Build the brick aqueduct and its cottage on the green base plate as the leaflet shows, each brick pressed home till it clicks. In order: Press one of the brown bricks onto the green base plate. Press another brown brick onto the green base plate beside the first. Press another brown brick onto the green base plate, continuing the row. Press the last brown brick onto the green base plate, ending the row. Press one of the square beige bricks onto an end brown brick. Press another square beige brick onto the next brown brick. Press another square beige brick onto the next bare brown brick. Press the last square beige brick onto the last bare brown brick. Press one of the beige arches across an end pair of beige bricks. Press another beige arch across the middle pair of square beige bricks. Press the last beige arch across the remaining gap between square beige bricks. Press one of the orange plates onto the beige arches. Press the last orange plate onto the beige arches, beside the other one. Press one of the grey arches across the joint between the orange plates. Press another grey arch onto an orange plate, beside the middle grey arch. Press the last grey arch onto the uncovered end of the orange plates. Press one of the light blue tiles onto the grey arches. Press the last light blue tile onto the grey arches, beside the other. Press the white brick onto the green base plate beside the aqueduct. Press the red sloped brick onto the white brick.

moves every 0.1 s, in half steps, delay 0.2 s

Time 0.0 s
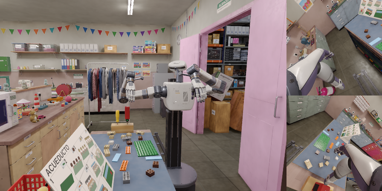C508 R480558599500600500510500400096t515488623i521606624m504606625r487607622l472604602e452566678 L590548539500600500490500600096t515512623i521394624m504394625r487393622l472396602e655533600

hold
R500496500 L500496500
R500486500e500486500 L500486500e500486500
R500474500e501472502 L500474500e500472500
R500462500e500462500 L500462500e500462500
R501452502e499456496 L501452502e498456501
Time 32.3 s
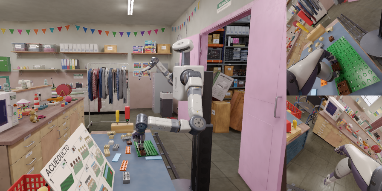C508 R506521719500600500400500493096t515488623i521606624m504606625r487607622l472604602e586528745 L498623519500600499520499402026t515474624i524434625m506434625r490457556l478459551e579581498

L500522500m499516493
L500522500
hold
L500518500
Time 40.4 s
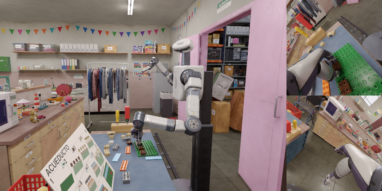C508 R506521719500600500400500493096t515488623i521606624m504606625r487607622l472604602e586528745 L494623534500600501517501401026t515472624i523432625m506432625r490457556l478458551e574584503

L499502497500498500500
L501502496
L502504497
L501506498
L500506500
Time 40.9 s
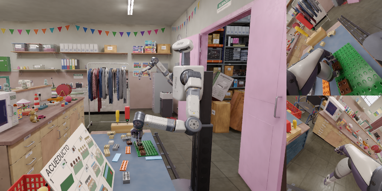C508 R506521719500600500400500493096t515488623i521606624m504606625r487607622l472604602e586528745 L494623534500600501518501402026t515472624i523432625m506432625r490457556l478458551e575584503

L500508500
hold
hold
L500514500t502470488i499516495
L500520500t502468487i499517495m500515494
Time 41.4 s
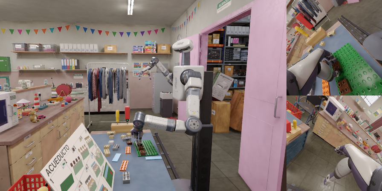C508 R506521719500600500400500493096t515488623i521606624m504606625r487607622l472604602e586528745 L494623534500600501518501402026t515472624i523432625m506432625r490457556l478458551e575584503

L500522500m500516494
L502520501
L501520498
Lt504467486
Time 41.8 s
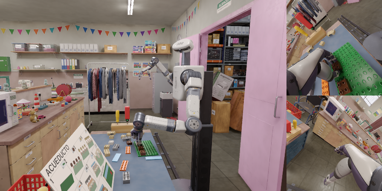C508 R506521720500600500400500493096t515488623i521606624m504606625r487607622l472604602e586528745 L494624534500600501518501402025t515472624i524432625m506432624r490457556l478458551e575584503

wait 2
L502510501t501482495i499508498m499508498
L502504501t499500500i500501500m500501500
L501502498t500502500i500498500m500498500
L501500498t500503500i500496500m500496500
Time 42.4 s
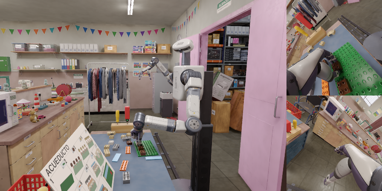C508 R506521720500600500400500493096t515488623i521606624m504606625r487607622l472604602e586528745 L494624534499600501518501402026t515473624i524432625m506432624r490457556l478458551e575584503

L500482500t500504500i500496500m500496500
L492462504500496500500t500501500i500499500m500499500
L470450516500486500500t500505500i500497500m500498500r500501502l500501501
L449454528500480500500m500498500r500502506l501502505
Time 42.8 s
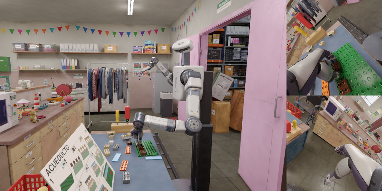C508 R506521719500600500400500493096t515488623i521606624m504606625r487607622l472604602e586528745 L494623534500600501518501402033t515476624i524428625m506428625r490457556l478458551e575584502

L435460538500476500500r500502504l500502504
L431472540500476500500m500498500r500503504l501502506e446506536
L443496534500480500500r500502504
L463520523500484500500l501501504
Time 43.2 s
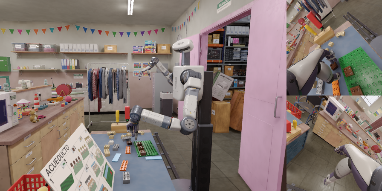C508 R506521719500600500400500493096t515488623i521606624m504606625r487607622l472604602e586528745 L485613539500600501530500405040t515481624i524425625m506426625r490459560l478460554e567584505

L482532512499488502500
L495530504r500500502
L500518500r500499501
Lr500499501
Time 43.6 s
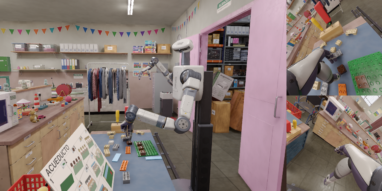C508 R506521719500600500400500493096t515488623i521606624m504606625r487607622l472604602e586528745 L476615544500600500542500409041t515481624i524425625m506425625r490461564l479461559e561586511

Lr500499501
L500500500
L500504500
L501516498
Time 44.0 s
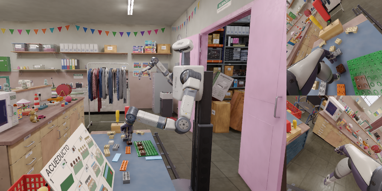C508 R506521719500600500400500493096t515488623i521606624m504606625r487607622l472604602e586528745 L476618544500600500542500409041t515481624i524425625m506425625r490460566l479461559e562586511

L501530498500498500500i499499500m500499500
L500534500t500496500i499502500m500501500r500500499
L499532502t500499500i500502500m500502500r499500500
L500520500t500494500i500503500m500503500r500500499
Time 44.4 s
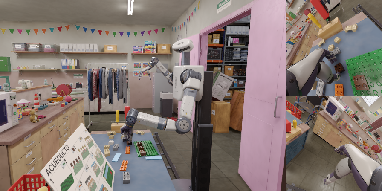C508 R506521719500600500400500493096t515488623i521606624m504606625r487607622l472604602e586528745 L476622544500600500543500410042t515481624i524425625m507424625r490460566l479461559e563587512

Lt500501500i500500501r500500501
Lt500496500i500502500r500500499
Li500505500m500504500r500500501
Li500506500m500504501
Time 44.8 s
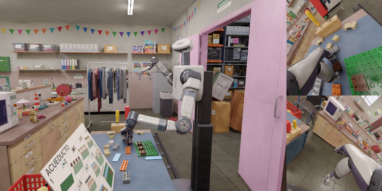C508 R506521719500600500400500493096t515488623i521606624m504606625r487607622l472604602e586528745 L476625544500600500543500410036t515478624i524427626m506427625r490460566l479461559e563587513

Lt500497500i500505500
Lt500502500i500499500m500504500
Li500499500m500506500
Lt500496499i500504499m500503499
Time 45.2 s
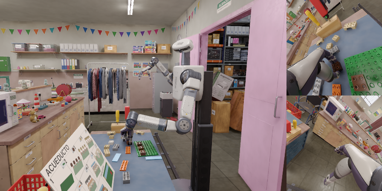C508 R506521719500600500400500493096t515488623i521606624m504606625r487607622l472604602e586528745 L476625544500600500543500410030t515476624i524432626m506431626r490460566l479461559e563587513

Lt501482496i499510498m500506498r500500497l500499498
Lt502471491i498515496m499510495l500500497
Lt503470490i498514496m499512495r500500497l501500497
Li498515495m499513494r500500497l501499497
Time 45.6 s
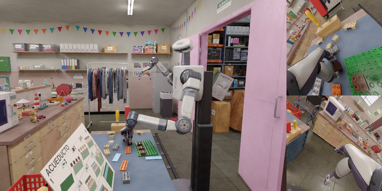C508 R506521719500600500400500493096t515488623i521606624m504606625r487607622l472604602e586528745 L476625544500600500543500410027t515475624i524433625m507433625r490460565l479461558e563587513

Lr500500497l501499498
Lr500500497l500500498
Lm500513495r500500497l500500498
L500496500
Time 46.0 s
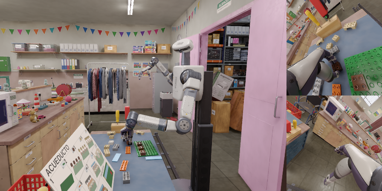C508 R506521719500600500400500493096t515488623i521606624m504606625r487607622l472604602e586528745 L476625544500600500543500410026t515474624i524434625m506433625r490460561l479460555e563587513

L500482500500502500500t503471490r500499497l500499498
L503466502500504500500
L522462507501512498500
L539468514501518498500r499499499l500499499
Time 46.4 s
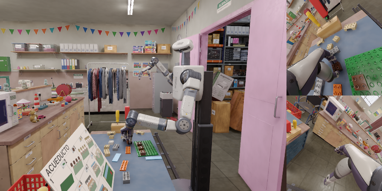C508 R506521719500600500400500493096t515488623i521606624m504606625r487607622l472604602e586528745 L476623544500600500542500409026t515474624i524434625m507433625r490459558l479460552e563587512

L554476520501524498500
L560484522501526498500e527504492
L551498518501522498500r500499499
L535514512501516498500
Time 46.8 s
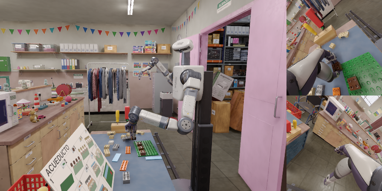C508 R506521719500600500400500493096t515488623i521606624m504606625r487607622l472604602e586528745 L485616548500600501529500404026t515474624i524434625m507433625r490459557l478459551e565586509

L518522505501510498500
L506524502
L500516500
L500508500
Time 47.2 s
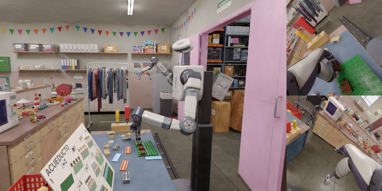C508 R506521719500600500400500493096t515488623i521606624m504606625r487607622l472604602e586528745 L492619550501600501519501402026t515474624i524434625m507433625r490458556l478459551e570587509

L498504499
hold
hold
L499500502
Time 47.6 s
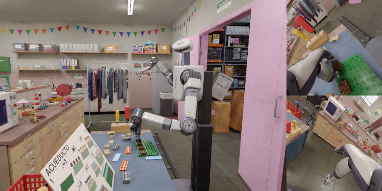C508 R506521719500600500400500493096t515488623i521606624m504606625r487607622l472604602e586528745 L492621550501600501519501402026t515474624i524434625m507433625r490458556l478459551e570587509

hold
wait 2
L500504500499498502500
L501506503
L501508503t504471490r500499499
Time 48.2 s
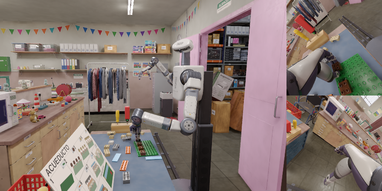C508 R506521719500600500400500493096t515488623i521606624m504606625r487607622l472604602e586528745 L492621550501600501519501402026t515474624i524434625m507433625r490458556l478459551e570587509

L499508502
L500510500
L500510500
hold
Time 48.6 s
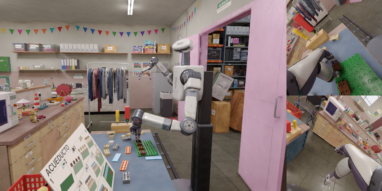C508 R506521719500600500400500493096t515488623i521606624m504606625r487607622l472604602e586528745 L491623550501600501520501402026t515474624i524434625m507433625r490457556l478459551e570588510

hold
hold
L500504500
L501500498
hold
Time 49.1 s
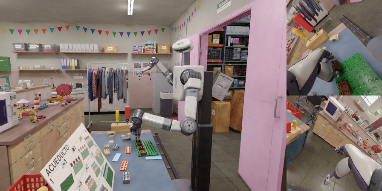C508 R506521719500600500400500493096t515488623i521606624m504606625r487607622l472604602e586528745 L491623550500600501520501402026t515474624i524434625m507433625r490457556l478459551e570588510

hold
L500502500
L500504500
L500506500
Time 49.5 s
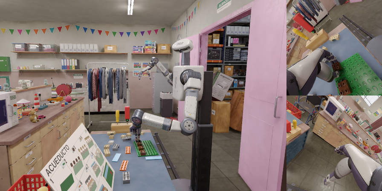C508 R506521719500600500400500493096t515488623i521606624m504606625r487607622l472604602e586528745 L491623550501600501520501402026t515474624i524434625m507433625r490457556l478459551e571588509

L500508500
hold
hold
L500514500t505467487i498517495m498514495
L502520501t505466486
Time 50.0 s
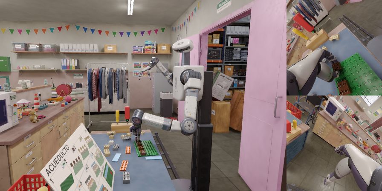C508 R506521719500600500400500493096t515488623i521606624m504606625r487607622l472604602e586528745 L491623550501600501520501402026t515474624i524434625m507433625r490457556l478459551e571588510

L502522501m499515494
L500520500
hold
Lt503467487
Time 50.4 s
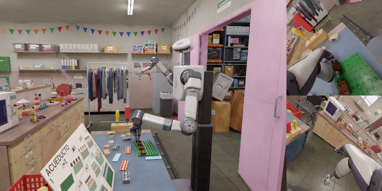C508 R506521719500600500400500493096t515488623i521606624m504606625r487607622l472604602e586528745 L491624550500600501520501402025t515474624i524434625m506433625r490457556l478459551e571588510

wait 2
L502510501t501482495i498509497m499508497
L502502501t501500500i500501500m500501500
L500502500t500502500i500498500m500498500
L500500500t501503500i501496500m500496500
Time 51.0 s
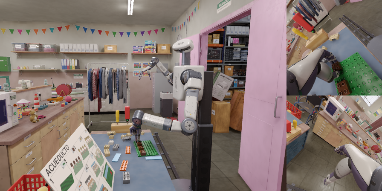C508 R507521719500600500400500493096t515488623i521606624m504606625r487607622l472604602e586528745 L492624550500600501520501402026t515474624i524434625m506433625r490457556l478459551e571588510

L501482503500498500500t500504500i500493500m500494500r500501502l500501502
L497462508500494500500t500502500i500496500m500497500l501502502
L485460526500484500500t500504500i499495500m500495500r500502506l501502505
L473468547500474500500r500501504l500500504e482514536
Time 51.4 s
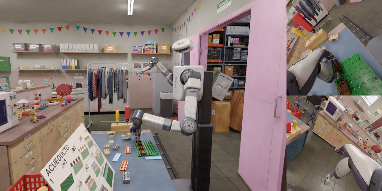C508 R506521719500600500400500493096t515488623i521606624m504606625r487607622l472604602e586528745 L492623550501600501521501402034t516478624i525430625m506429625r490457556l478459551e571588509

L464472567499468502500l500500503
L459474574499464502500r500500502l500500502
L457476577500464500500r500500502
L457480577500464500500r500500502l500500502
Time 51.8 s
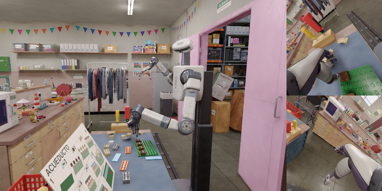C508 R506521719500600500400500493096t515488623i521606624m504606625r487607622l472604602e586528745 L487615559501600501537500407042t515482624i524425625m506425625r490459561l478460556e567590516

L458486575499464502500r500500502
L461494571499466502500r500500502l500500502e473502540
L472512556499472502500r500500502l501500501e481496514
L480526537502476501500e492498502
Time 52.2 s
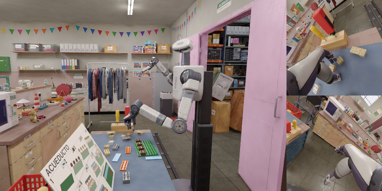C508 R506521719500600500400500493096t515488623i521606624m504606625r487607622l472604602e586528745 L477611576500600500560500420043t515482624i524425625m506424625r490459564l478461558e560592528

L490532518502484501500r500501501e504502501
L497530505e509504501
L502520501
hold
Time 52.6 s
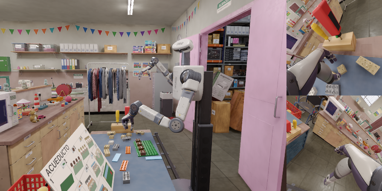C508 R506521719500600500400500493096t515488623i521606624m504606625r487607622l472604602e586528745 L473615584500600500573500432043t515482624i524425625m506424625r490459566l479461559e558592530

hold
hold
L499516497
L499532497498500499500
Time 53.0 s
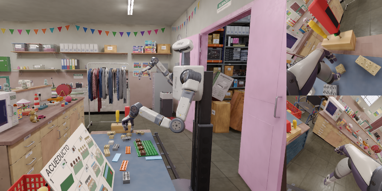C508 R506521719500600500400500493096t515488623i521606624m504606625r487607622l472604602e586528745 L473617584500600500573500432043t515482624i524425625m506424625r490460566l479461559e559592531

L501538498t500495500i500502500m500502500
L500530500t500498500
L500518500t500493500i500503500m500503500r500500499
Lt500501500i500499500m500499500r500499500
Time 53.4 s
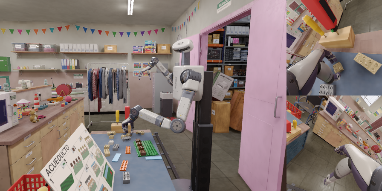C508 R506521719500600500400500493096t515488623i521606624m504606625r487607622l472604602e586528745 L473624584500600499573499432040t516480624i524426625m506425625r490460566l479461559e560593531

Lt500494500i500503500m500503500r500500499
Lt499497500i500504500m500504500r500500501
hold
Lt500497500i500504500m500504500
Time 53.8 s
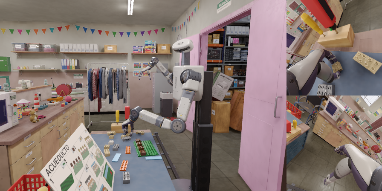C508 R506521719500600500400500493096t515488623i521606624m504606625r487607622l472604602e586528745 L473625584500600499573500432034t516476624i524428625m506428625r490460565l479461559e560593531

Lt500502500i500504500m500504500
Lt500501500i499500500m500500501
Lt501489498i499504499m500504499r500500498l500500499
Lt502476493i499508497m500508496r500500497l500500497
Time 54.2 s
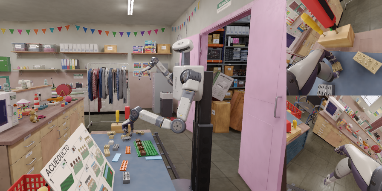C508 R506521719500600500400500493096t515488623i521606624m504606625r487607622l472604602e586528745 L473625584500600499573500432030t515477624i524432625m506432625r490460566l479461559e560593531

Lt503471490i499514496m499513494
Lr500500497
Li498515496m499514495r500500497l501499498
Lt502474491l501499498
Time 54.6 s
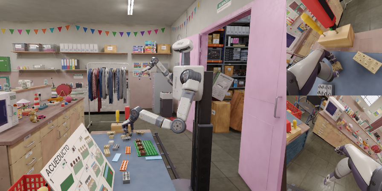C508 R506521719500600500400500493096t515488623i521606624m504606625r487607622l472604602e586528745 L473625584500600499573500432026t515473624i524432625m506432625r490460563l479461557e560593531

Lr500500497l501499498
Ll500500498
L500496500r500500497l500500498
L501480498500496500500
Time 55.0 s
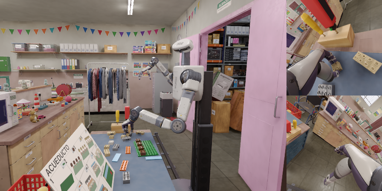C508 R506521719500600500400500493096t515488623i521606624m504606625r487607622l472604602e586528745 L473625584500600499573500432026t515473624i523432625m506432625r491460560l479459554e560593531

L503464495500492500500r499499498l500499498
L511462481500482500500
L519468465502470501500
L528476456503464499500r500499499l500499499
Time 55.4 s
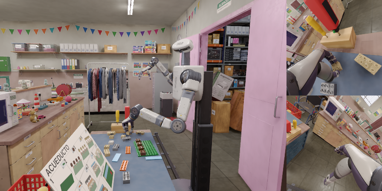C508 R506521719500600500400500493096t515488623i521606624m504606625r487607622l472604602e586528745 L473620583500600500576500435026t515473624i523432625m506432625r490460558l479459552e560593531

L528478452501464498500
L529480450500464500500t502473490i499516495m500514495r500498499
L528482452500464500500t503477492m500515494
L528482452500464500500
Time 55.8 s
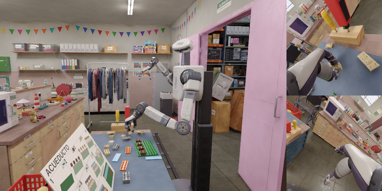C508 R506521719500600500400500493096t515488623i521606624m504606625r487607622l472604602e586528745 L479614574500600501590501457019t515468623i523436625m506433625r490459556l478458551e568595529

L528482452500464500500m499517493
L529484450500464500500
L529486450500464500500
L529492450500464500500
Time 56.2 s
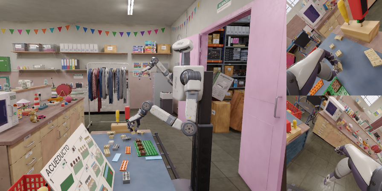C508 R506521719500600500400500493096t515488623i521606624m504606625r487607622l472604602e586528745 L485611563499600502599501483018t514468623i524436624m507433625r490457556l478458551e578596529

L527500453499466497500
L520514463499470497500
L514524476500476500500e529500508
L507530490500486500500t505476491i498513496e523498501
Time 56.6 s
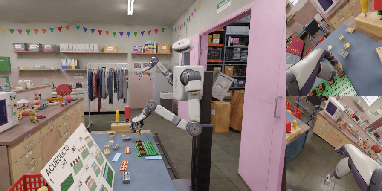C508 R506521719500600500400500493096t515488623i521606624m504606625r487607622l472604602e586528745 L491610553499600502600501509018t514468623i524436624m507434626r490457556l478458551e586597531

L502530497e514498500
L500520500500498500500e507500500
L500512500
L500514500498500499500
